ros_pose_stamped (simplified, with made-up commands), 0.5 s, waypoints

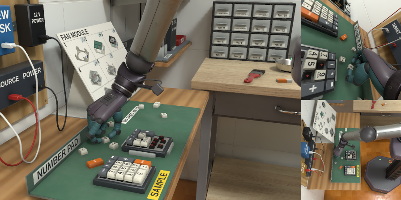R 580 158 9, 15 -4 -99, 29 96 0, 11, tips 17 28 106, 18 66 108, 6 44 74, -10 41 66, -21 39 59. Base. Camera 106 791 398, 44 -83 -33, -88 -47 1
pose: {position: {x: 0.5796, y: 0.1584, z: 0.0090}, orientation: {x: 0.149, y: 0.986, z: -0.011, w: 0.076}}
gripper: {position: 0.0114}
thumb: {thumb_x: 0.0169, thumb_y: 0.0283, thumb_z: 0.1060}
index: {index_x: 0.0175, index_y: 0.0658, index_z: 0.1080}
middle: {middle_x: 0.0064, middle_y: 0.0435, middle_z: 0.0744}
ring: {ring_x: -0.0096, ring_y: 0.0406, ring_z: 0.0656}
little: {little_x: -0.0213, little_y: 0.0392, little_z: 0.0593}
base: {forward: 0.0000, left: 0.0000, turn_left: 0.000}

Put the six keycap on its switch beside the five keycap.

pose: {position: {x: 0.5794, y: 0.1588, z: 0.0071}, orientation: {x: 0.149, y: 0.986, z: -0.010, w: 0.077}}
gripper: {position: 0.0051}
thumb: {thumb_x: 0.0179, thumb_y: 0.0323, thumb_z: 0.1070}
index: {index_x: 0.0185, index_y: 0.0608, index_z: 0.1080}
middle: {middle_x: 0.0063, middle_y: 0.0436, middle_z: 0.0737}
ring: {ring_x: -0.0096, ring_y: 0.0406, ring_z: 0.0657}
little: {little_x: -0.0206, little_y: 0.0392, little_z: 0.0589}
base: {forward: 0.0000, left: -0.0001, turn_left: 0.000}
